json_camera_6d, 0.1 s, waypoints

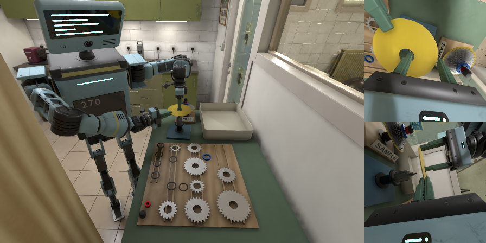R -74 -49 1000, 83 -30 48, 1 -84 -55, 1. L -16 -103 1065, -1 83 56, 2 -56 83, 62. Base. Camera 688, 1 -83 -55
{"right": {"position": [-0.074, -0.049, 1.000], "rotation": [-0.563, -0.458, 0.688, 0.010, -0.836, -0.548], "gripper": 0.001}, "left": {"position": [-0.016, -0.103, 1.065], "rotation": [-1.000, -0.016, 0.011, 0.018, -0.556, 0.831], "gripper": 0.062}, "base": [0.000, 0.000, 0.000]}

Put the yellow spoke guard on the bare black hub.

{"right": {"position": [-0.074, -0.039, 1.008], "rotation": [-0.560, -0.458, 0.690, 0.017, -0.840, -0.543], "gripper": 0.000}, "left": {"position": [-0.015, -0.103, 1.065], "rotation": [-1.000, -0.019, 0.009, 0.018, -0.558, 0.829], "gripper": 0.062}, "base": [0.000, 0.000, -0.001]}
